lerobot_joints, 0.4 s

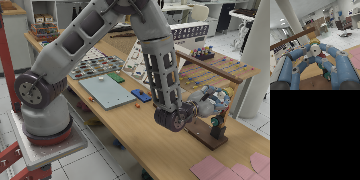R joints 49 36 127 -51 -77 125, 801 -330 240, 100 -1 -2, -1 -93 -36, 18, tips 18 -17 146, 18 17 146, -18 5 142, -18 -5 142. Torso joints 440. Base. Camera 120 -678 648, 54 67 -51, 81 -59 8
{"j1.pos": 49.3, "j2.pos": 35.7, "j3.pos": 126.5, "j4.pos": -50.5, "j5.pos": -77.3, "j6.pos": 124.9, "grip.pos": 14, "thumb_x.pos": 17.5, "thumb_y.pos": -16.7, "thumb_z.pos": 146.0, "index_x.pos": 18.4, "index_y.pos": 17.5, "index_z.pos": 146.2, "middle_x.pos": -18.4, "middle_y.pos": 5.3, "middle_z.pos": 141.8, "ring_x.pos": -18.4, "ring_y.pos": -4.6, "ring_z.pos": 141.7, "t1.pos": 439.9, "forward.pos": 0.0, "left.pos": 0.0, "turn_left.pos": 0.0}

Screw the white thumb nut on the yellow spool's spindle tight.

{"j1.pos": 49.3, "j2.pos": 35.4, "j3.pos": 126.4, "j4.pos": -50.9, "j5.pos": -76.5, "j6.pos": 126.2, "grip.pos": 1, "thumb_x.pos": 19.0, "thumb_y.pos": 10.3, "thumb_z.pos": 131.9, "index_x.pos": 15.4, "index_y.pos": -21.6, "index_z.pos": 123.5, "middle_x.pos": -18.4, "middle_y.pos": -19.2, "middle_z.pos": 126.1, "ring_x.pos": -18.4, "ring_y.pos": 19.5, "ring_z.pos": 126.5, "t1.pos": 439.8, "forward.pos": 0.0, "left.pos": 0.2, "turn_left.pos": 0.0}
